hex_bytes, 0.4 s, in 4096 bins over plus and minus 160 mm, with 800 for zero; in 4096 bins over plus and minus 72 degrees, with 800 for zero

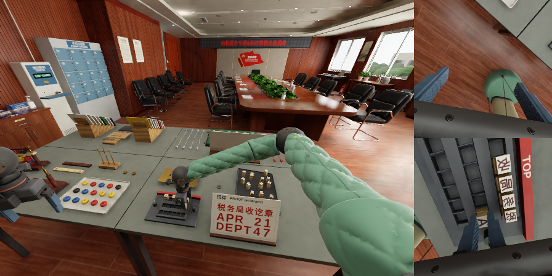R -118 688 506, 0 100 0, 14 0 99, 15. L -561 448 297, 0 100 0, 96 0 28, 110. Camera 741, 0 48 88, 100 0 0

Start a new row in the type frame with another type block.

8027FD808800800800B9E7FC7FE7FE800800800000
